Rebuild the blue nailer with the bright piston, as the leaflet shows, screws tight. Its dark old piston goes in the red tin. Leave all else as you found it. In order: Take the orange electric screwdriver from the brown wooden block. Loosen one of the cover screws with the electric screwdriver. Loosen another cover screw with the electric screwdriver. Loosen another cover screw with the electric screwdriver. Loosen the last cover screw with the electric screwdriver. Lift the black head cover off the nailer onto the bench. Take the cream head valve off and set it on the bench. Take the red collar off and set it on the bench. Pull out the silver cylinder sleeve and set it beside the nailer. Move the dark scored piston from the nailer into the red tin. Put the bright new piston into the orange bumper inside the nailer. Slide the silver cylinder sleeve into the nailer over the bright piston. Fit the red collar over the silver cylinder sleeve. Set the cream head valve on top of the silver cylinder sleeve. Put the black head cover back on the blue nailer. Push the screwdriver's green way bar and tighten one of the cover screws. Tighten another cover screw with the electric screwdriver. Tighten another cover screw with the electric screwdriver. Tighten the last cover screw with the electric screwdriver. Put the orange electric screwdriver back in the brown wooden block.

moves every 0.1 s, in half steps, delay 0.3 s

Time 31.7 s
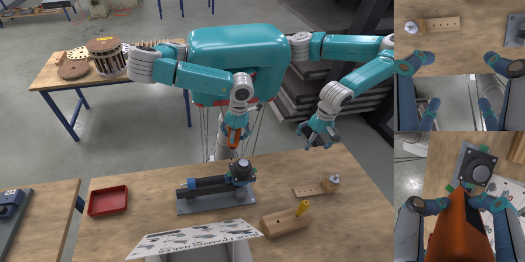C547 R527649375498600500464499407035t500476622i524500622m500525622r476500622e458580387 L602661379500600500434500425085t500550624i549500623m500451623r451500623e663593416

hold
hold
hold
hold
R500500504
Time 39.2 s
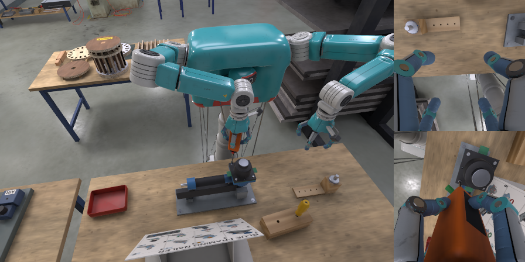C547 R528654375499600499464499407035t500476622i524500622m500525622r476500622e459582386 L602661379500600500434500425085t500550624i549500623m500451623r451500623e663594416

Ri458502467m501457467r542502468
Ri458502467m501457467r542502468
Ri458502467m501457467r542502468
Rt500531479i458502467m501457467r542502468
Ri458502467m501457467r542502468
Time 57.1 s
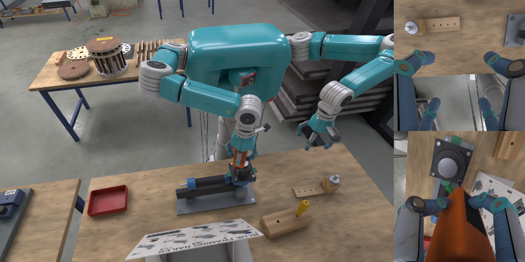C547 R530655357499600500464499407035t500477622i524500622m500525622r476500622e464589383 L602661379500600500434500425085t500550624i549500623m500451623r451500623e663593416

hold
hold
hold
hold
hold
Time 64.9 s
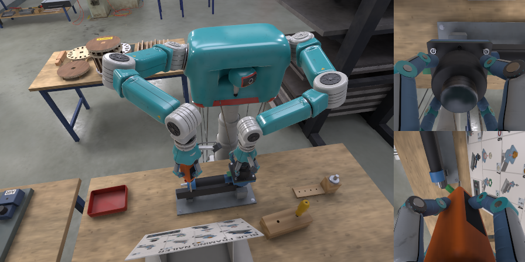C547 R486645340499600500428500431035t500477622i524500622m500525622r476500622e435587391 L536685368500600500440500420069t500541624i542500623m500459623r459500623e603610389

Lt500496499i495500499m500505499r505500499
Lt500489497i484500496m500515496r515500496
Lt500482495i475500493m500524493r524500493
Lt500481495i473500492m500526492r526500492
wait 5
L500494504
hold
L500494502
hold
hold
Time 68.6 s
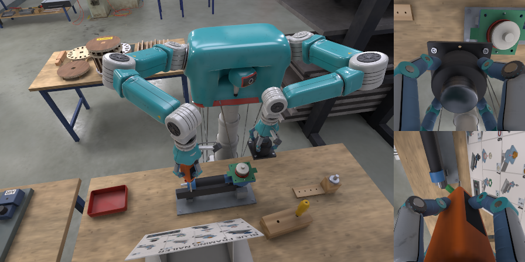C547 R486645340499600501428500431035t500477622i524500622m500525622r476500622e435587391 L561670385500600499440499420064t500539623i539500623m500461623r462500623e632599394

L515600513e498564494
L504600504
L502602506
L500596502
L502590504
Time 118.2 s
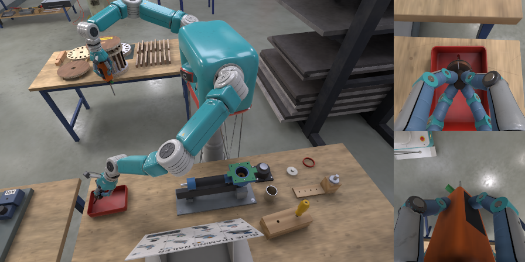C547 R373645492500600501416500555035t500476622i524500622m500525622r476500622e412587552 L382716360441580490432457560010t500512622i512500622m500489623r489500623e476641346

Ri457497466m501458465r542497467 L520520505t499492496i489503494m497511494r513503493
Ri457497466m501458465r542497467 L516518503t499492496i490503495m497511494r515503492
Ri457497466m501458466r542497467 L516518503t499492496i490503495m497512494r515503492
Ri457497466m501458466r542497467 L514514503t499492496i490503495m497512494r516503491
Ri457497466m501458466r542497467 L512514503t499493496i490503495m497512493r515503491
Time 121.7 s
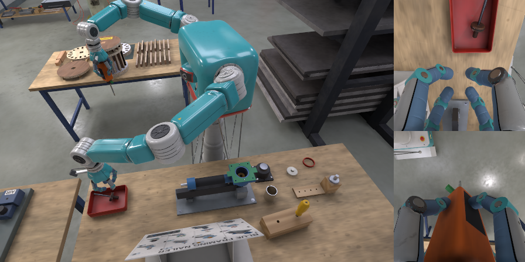C547 R373645492500600501416500555035t500476622i524500622m500525622r476500622e412587552 L404684351500600500419500559027t500520623i520500623m500479623r479500623e477614340

Ri457497466m501458466r542497467 L548436467
Ri457497466m501458466r542497467 L540448473
Ri457497466m501458466r542497467 L529462482
Ri457497466m501458466r542497467 L515480491
Ri457497466m501458466r542497467
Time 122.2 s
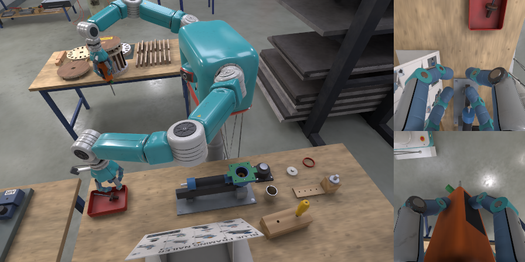C547 R373645492500600501416500555035t500476622i524500622m500525622r476500622e412587552 L419665340500600500419500559027t500520623i520500623m500479623r479500623e492603331

Ri457497466m501458466r542497467 L502498500
Ri457497466m501458466r542497467
R504486500i457497466m501458466r542497467
R504464500i457497466m501458466r542497467
R502442500i457497466m501458466r542497467
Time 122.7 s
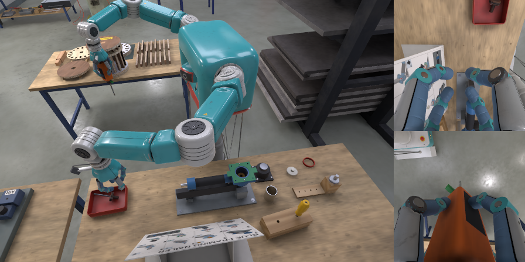C547 R373645492500600501416500555035t500476622i524500622m500525622r476500622e412587552 L422661339500600500419500559027t500520623i520500623m500479623r479500623e494602331

R502426502i457497466m501458466r542497467
R502422500i457497466m501458466r542497467
R502432500i457497466m501458466r542497467
R502452500i457497466m501458466r542497467
R502474500i457497466m501458466r542497467
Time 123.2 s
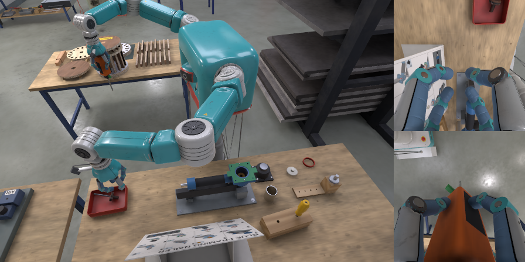C547 R373633492500600501416500555035t500476622i524500622m500525622r476500622e414582552 L422661338500600500419500559027t500520623i520500623m500479623r479500623e494602331

Ri457497466m501458466r542497467
Ri457497466m501458466r542497467
Ri457497466m501458466r542497467
Ri457497466m501458466r542497467
Ri457497466m501458466r542497467
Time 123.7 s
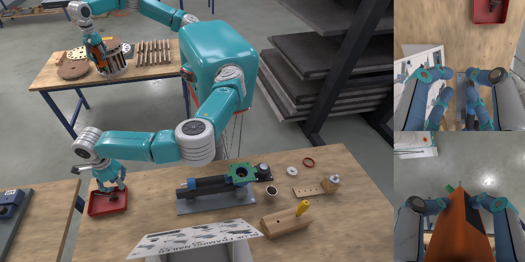C547 R373625492501600501416500555035t500476622i524500622m500525622r476500622e415580551 L422661339500600500419500559027t500520623i520500623m500479623r479500623e494602331

Ri457497466m501458466r542497467
R504496502i457497466m501458466r542497467
Ri457497466m501458466r542497467
Ri457497466m501458466r542497467
Ri457497466m501458466r542497467
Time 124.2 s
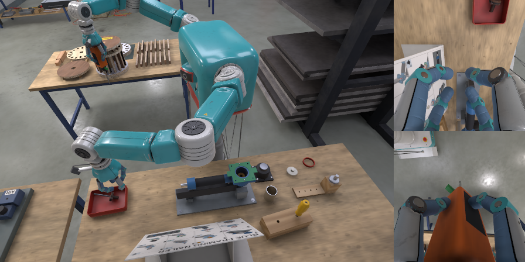C547 R373625492501600501416500555035t500476622i524500622m500525622r476500622e415580551 L422661339500600500419500559027t500520623i520500623m500479623r479500623e494602331

R502494498i457497466m501458466r542497467
Ri457497466m501458466r542497467 B500499503
Ri457497466m501458466r542497467 B500499508
Ri457497466m501458466r542497467 L504496498 B500499516
Ri457497466m501458466r542497467 B500500524
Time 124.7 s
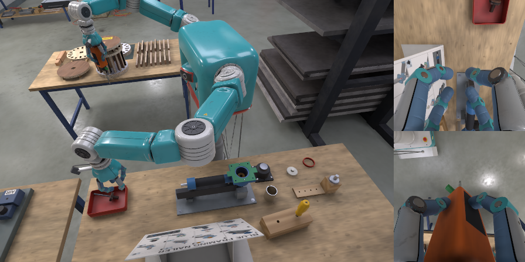C547 R373625492501600501416500554035t500476622i524500622m500525622r476500622e415580550 L422661338500600500419500559027t500520623i520500623m500479623r479500623e494602331

R506494498i457497466m501458466r542497467 B500501531
Ri457497466m501458466r542497467 L504498500 B500502536
Ri457497466m501458466r542497467 B500503542
Ri457497466m501458466r542497467 B500505548
Ri457497466m501458466r542497467 L502498498 B501506554
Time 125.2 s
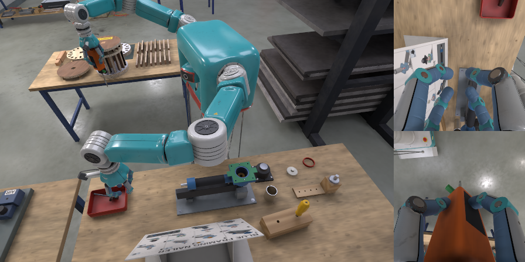C547 R372625482500600501412500548035t500476622i524500622m500525622r476500622e407580542 L433661332500600500415500553027t500520623i520500623m500479623r479500623e508602331

R502496498t500531479i457497466m501458466r542497467 B501508559
Ri457497466m501458466r542497467 B500510562
Ri457497466m501458466r542497467 B500513566
Ri457497466m501458466r542497467 B501515570
Ri457497466m501458466r542497467 B502518574
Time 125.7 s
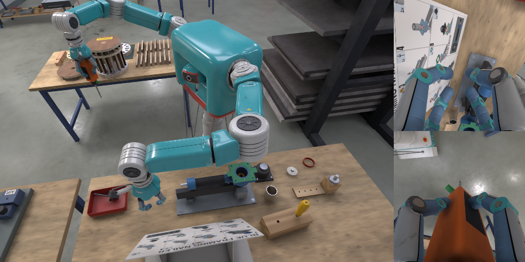C547 R372625454500600501404500529035t500476622i524500622m500525622r476500622e393580519 L462661321500600500406500534027t500520623i520500623m500479623r479500623e536602335

R502496496i457497466m501458466r542497467 L502498498 B502520575
Ri457497466m501458466r542497467 B503523576
Ri457497466m501458466r542497467 B503526575
Ri457497466m501458466r542497467 L504498500 B503529570
Ri457497466m501458466r542497467 B503532567
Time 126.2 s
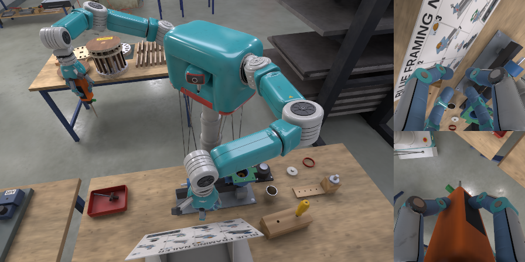C547 R380625417500600501400500500035t500476622i524500622m500525622r476500622e382580483 L505661315500600500400500506027t500520623i520500623m500479623r479500623e574602350

Ri457497466m501458466r542497467 B503535569
Ri457497466m501458466r542497467 B503538562
Ri457497466m501458466r542497467 L500498500 B502541557
Ri457497466m501458466r542497467 B501544554
Ri457497466m501458466r542497467 B501547550
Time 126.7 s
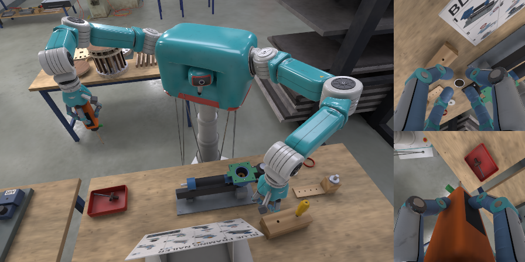C547 R402625377500600501406500467035t500476622i524500622m500525622r476500622e382580441 L554661322500600500404500473027t500520623i520500623m500479623r479500623e607602377

Ri457497466m501458466r542497467 B501550547
Ri457497466m501458466r542497467 B500553544
Ri457497466m501458466r542497467 B499555540
Ri457497466m501458466r542497467 B499558533
Ri457497466m501458466r542497467 B499560527
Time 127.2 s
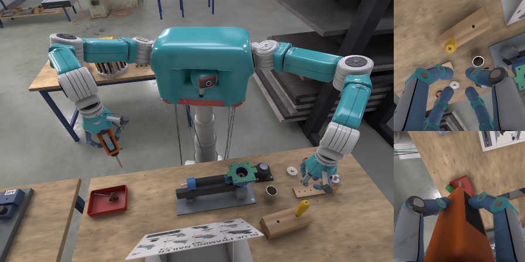C547 R429625350499600501418500442035t500476622i524500622m500525622r476500622e392580406 L590661338500600500415500447027t500520623i520500623m500479623r479500623e625602405

Ri457497466m501458466r542497467 L500498498 B498562523
Ri457497466m501458466r542497467 B498564518
R498494504i457497466m501458466r542497467 B498566511
R498494504i457497466m501458466r542497467 B497567504
Ri457497466m501458466r542497467 L496496502 B496568500
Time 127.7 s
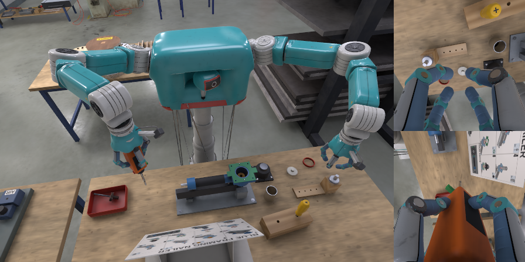C547 R452625335499600501431500428035t500476622i524500622m500525622r476500622e403580384 L612661354500600500427500432027t500520623i520500623m500479623r479500623e633602426

Ri457497466m501458467r542497467 B495568510
Ri457497466m501458467r542497467 B496566527
Ri457497466m501458466r542497467 L508498507 B505566537
Ri457497466m501458466r542497467 B518568531
Ri457497466m501458467r542497467 L503504490500500502500 B527567520
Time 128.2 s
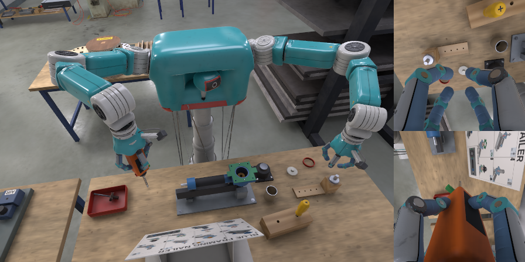C547 R451625335500600500431500428035t500476622i524500622m500525622r476500622e404580383 L612661355501600500427501432027t500520623i520500623m500479623r479500623e634602428

Ri457497466m501458467r542497467 B528566516
Ri457497466m501458467r542497467 B521566505
Ri457497466m501458467r542497467 L499494510
R499488516i457497466m501458467r542497467
Ri457497466m501458467r542497467 L484492503
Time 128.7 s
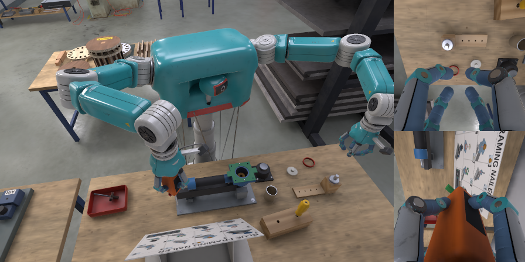C547 R480626315499600501446500416035t500476622i524500622m500525622r476500622e422580356 L633662364500600500441500419027t500520623i520500623m500479623r479500623e641602439

Ri457497466m501458467r542497467 L500496502
Ri457497466m501458467r542497467
Ri457497466m501458467r542497467
Ri457497466m501458467r542497467
Ri457497466m501458467r542497467
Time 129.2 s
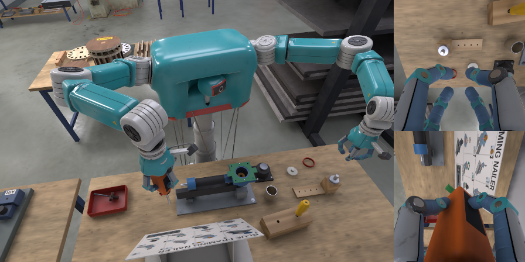C547 R475625318499600500443500418035t500476622i524500622m500525622r476500622e420580359 L631661362500600500439500421027t500520623i520500623m500479623r479500623e641602436

Ri457497466m501458467r542497467 L494494502
Ri457497466m501458467r542497467
R506494504i457497466m501458467r542497467 L511508509 B501500503
Ri457497466m501458467r542497467 L521528519
R495494508500500500500i457497466m501458467r542497467 L532546534
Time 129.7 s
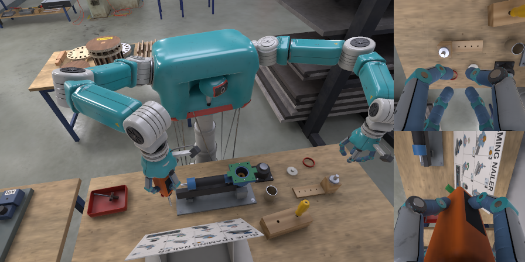C547 R471625318499600500440500420035t500476622i524500622m500525622r476500622e417580362 L628661358500600500436500423027t500520623i520500623m500479623r479500623e640602431

R486494503500504500500i457497466m501458467r542497467 L530566530
R490498499i457497466m501458467r542497467 L536582526500498500500
R498496502i457497466m501458467r542497467 L536590530500496500500
R504492506i457497466m501458467r542497467 L532594536500496500500
R506494504498498500500i457497466m501458467r542497467 L524596532498496500500
